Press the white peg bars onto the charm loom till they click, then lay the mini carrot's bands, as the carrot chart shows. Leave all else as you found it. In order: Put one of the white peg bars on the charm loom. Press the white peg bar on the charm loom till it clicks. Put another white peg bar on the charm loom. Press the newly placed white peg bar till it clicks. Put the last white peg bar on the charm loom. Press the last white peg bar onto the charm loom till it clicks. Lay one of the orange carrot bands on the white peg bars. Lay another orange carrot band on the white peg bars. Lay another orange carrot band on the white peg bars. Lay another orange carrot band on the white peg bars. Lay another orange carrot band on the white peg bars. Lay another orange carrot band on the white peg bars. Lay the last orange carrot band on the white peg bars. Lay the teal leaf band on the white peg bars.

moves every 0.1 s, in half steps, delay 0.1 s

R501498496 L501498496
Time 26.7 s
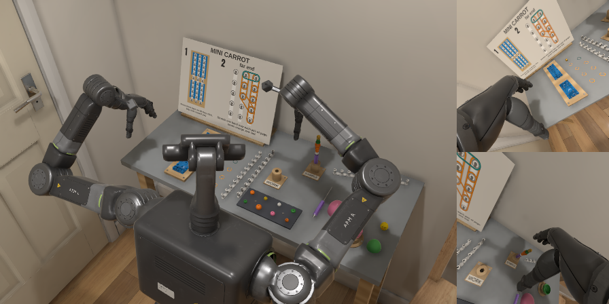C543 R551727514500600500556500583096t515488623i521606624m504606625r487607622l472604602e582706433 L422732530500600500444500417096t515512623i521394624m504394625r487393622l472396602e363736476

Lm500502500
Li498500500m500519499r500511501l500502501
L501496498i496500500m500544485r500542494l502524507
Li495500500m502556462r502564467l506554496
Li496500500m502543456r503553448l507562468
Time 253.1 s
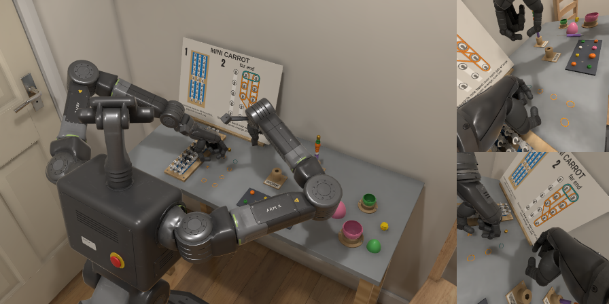C543 R512753530500600500496500600004t517533607i518561607m506543574r490540566l479539560e551723438 L477777531510594467404500471009t517470606i518436608m506456574r490459566l479461559e378700551

hold
R492502498501508502500 L501496498494498498500
R485506496503516505500 L502492501487496494500
R475512493504526509500 L503488503477492492500
R469514491506530510500 L505486505474492489500
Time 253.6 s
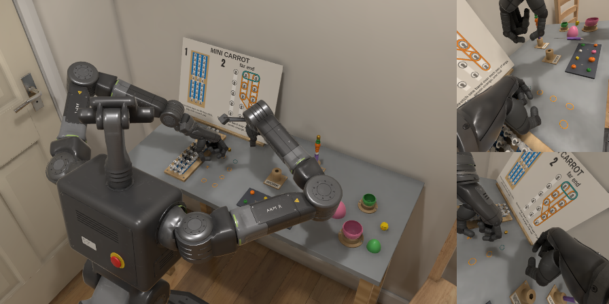C543 R511755529498600501503499600004t517533607i518561607m506543574r490540566l479539560e551724438 L478776531513592462405501469009t517470606i518436608m506456574r490459566l479461559e377702551

R467518491507534512500 L505486505470490488500
R467518491509536513500 L503486505468490487500
R467518491507536512500 L503486505468490487500e476540506
R465518490507536512500 L505486505468490487500e487520503
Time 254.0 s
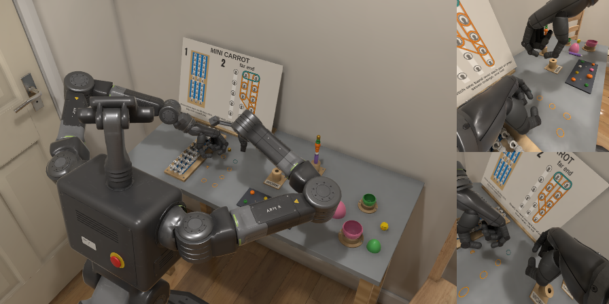C543 R504758528490599508527495596004t517533607i518561607m506543574r490540566l479539560e551726439 L479773532523581445407501463009t517470606i518436608m506456574r490459566l479461559e371712553

R465520490507536512500 L505486505470490488500e494506500
R467518491507534510500 L505486504472490488500e494508500
R467518491507536510500 L504490501476492489500e500504500
R465520490507536512500 L502494501481494493500e502504501
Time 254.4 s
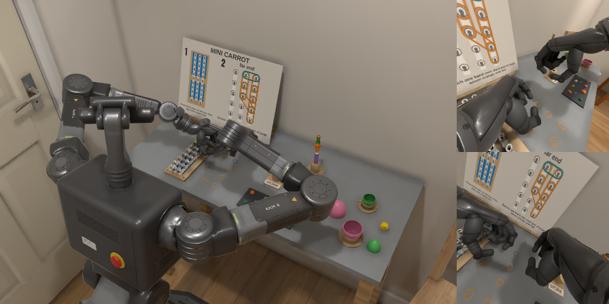C543 R497762527485598516550493586004t517533607i518561607m506543574r490540566l479539560e549729443 L481770532533566433410501457009t517470606i518436608m506456574r490459566l479461559e369714554

R465518490507536512500 L502494501489496495500
R465520490507536512500 L501496498
R465520490507536512500e479518540
R465520490507534512500e476518541
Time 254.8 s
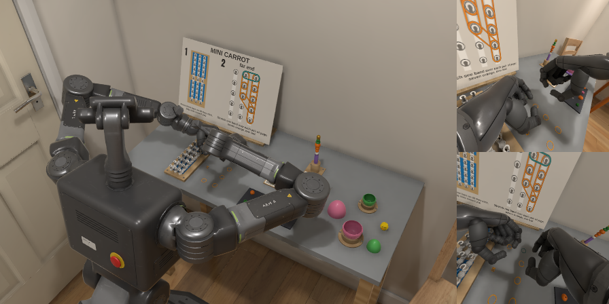C543 R491766526482595525570495571004t517533607i518561607m506543574r490540566l479539560e546733449 L481770533537560429411501454009t517470606i518436608m506456574r490459566l479461559e368715554

R465518490507534512500e474520543
R467518491505534512500
R473514493506530510500
R479512492504522507500e480506528
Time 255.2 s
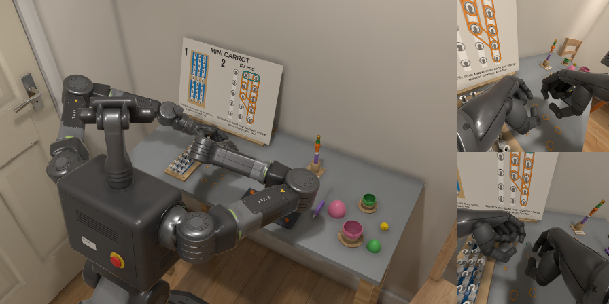C543 R484770524481592533585499552004t517533607i518561607m506543574r490540566l479539560e541737458 L481770533537560429411501454009t517470606i518436608m506456574r490459566l479461559e368715554

R489506495503512503500e489494516
hold
hold
hold
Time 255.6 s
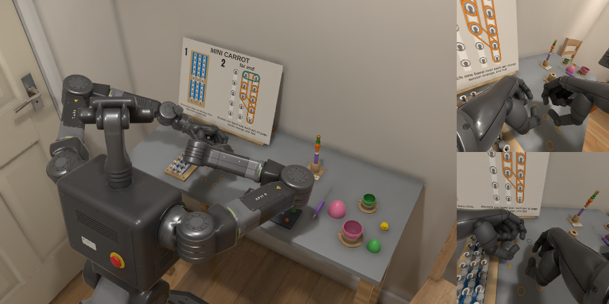C543 R482772524482591537589500545004t517533607i518561607m506543574r490540566l479539560e538738461 L481770533537560429411501454009t517470606i518436608m506456574r490459566l479461559e368715554

hold
Rt500504500i500496501 L493484502494498507500t500495500i501505500
L483470508488496513500
Rt500504500i500495500 L476456512483492518500i500505500e482464491
Ri501494500 L472456513477490523500i500505500e478466490
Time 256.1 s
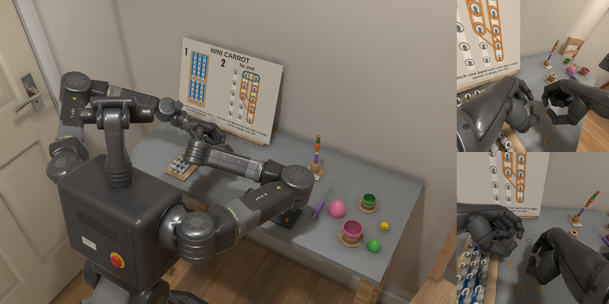C543 R482772524482591537589500546000t517537607i518558608m506543574r490540566l479539560e538738461 L479766534535558427412493453003t517466606i518440608m506456574r490459566l479461559e368712553

R499498498 L471466515475488524500t500499500i500505500e484474491
Rt500502500i501495500 L470478517474488526500t500499500i501505500e490480493
Ri500497499 L471490515474490526500t500498500i501506499e487496496
Rt500504499 L471490515474490526500t500497500e490496497
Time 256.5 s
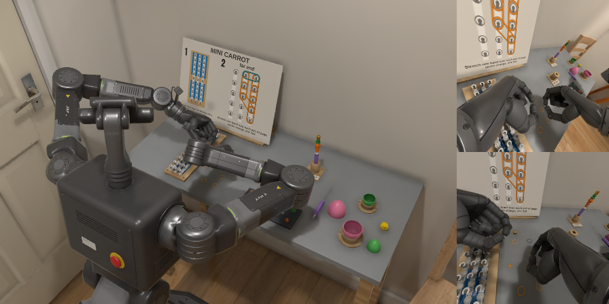C543 R482772524482591537589500546000t517538607i519552608m506543574r490540566l479539560e538738461 L473760537532550420419470449000t517464606i519445608m506456574r490459566l479461559e364706551

R498500499497494497500t500505499 L472494513474490528500t500497500e492498498
R495498503491488493500t501502498i501497498r500500499 L471492515474488526500t500496500i500501500e496490499
R490498506489480489500m500500497r500500497l500500498 L472492513474490526500t500496500
R487500509485474486500t501501498l501500497 L472492513474490526500t500495500
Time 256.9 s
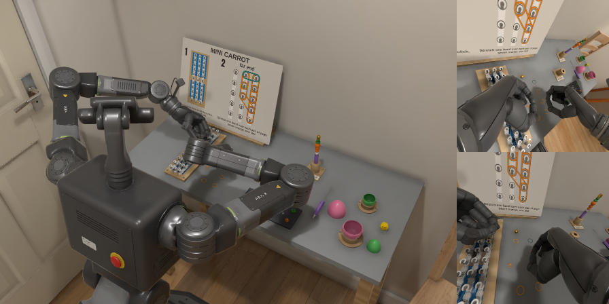C543 R481772524482593532587499550000t517540606i519552608m506543574r490540566l479539560e538737462 L467759540530541414431447451000t517461607i519448608m506456574r490459566l479461559e362705550

R485502508484472483500t500502499m500500497r500500497 L472494513474490528500t500499499i500503499m500500499e500498500
R487500511484472483500m500500497r500500497l501501498 L471492515476488527500t501498498i501504498m500500497r500500498l500500498e496506501
R487500509484472483500r500501498l500501498 L469494514476488527500r500500497
R487502509483470485500m500500498r500501498 L467496514474488526500m500500497l500500497
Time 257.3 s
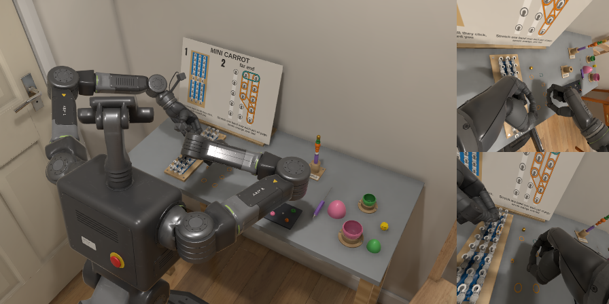C543 R478773526488598519575496566000t518539606i520551607m506543570r490540562l479540556e536733465 L461757543531530410446428457000t517460607i519449608m506456572r490459565l479461558e361704550

R485502508481470484500 L465498513474490526500m500500497r500500497
R485502510484472483500 L462502516474490526500l500499498
R483508510487476486500 L460506518474490526500m500500498r500499498
R483518510489480489500t500502499i500498499 L455510521474488526500
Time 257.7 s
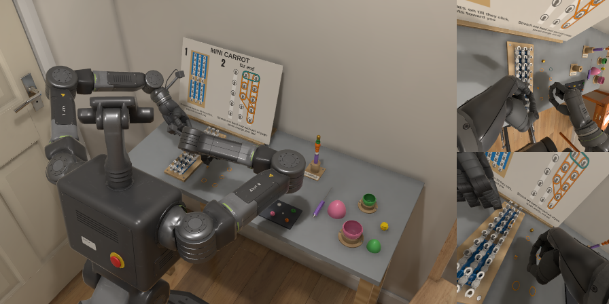C543 R476774528497600506560497580000t517540606i520551607m506543569r490541561l479540555e533730468 L454757546534519408463413468000t518460606i520449608m506456569r490459562l478460556e360704550

R480528511 L453512520474490526500i500502499
R481532509t500501499 L455512521474490526500t500498499
R488522505e489508509 L458516517477490525500
R496508501 L463522515480492521500
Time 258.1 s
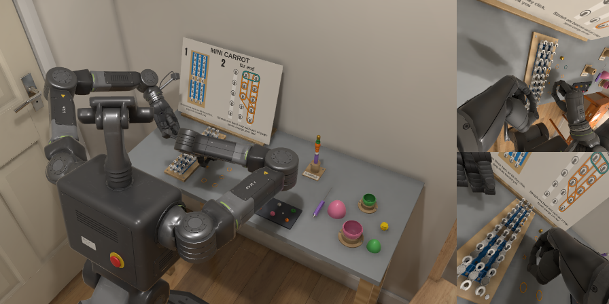C543 R472780530501600501555499584000t517539606i519551608m506543569r490541561l479540555e529731472 L445760551538509408482403483000t517460606i520449608m506456568r490459561l478460555e359705550

L475532508488496513500i500501499
L491538502494498507500
L501528498
hold
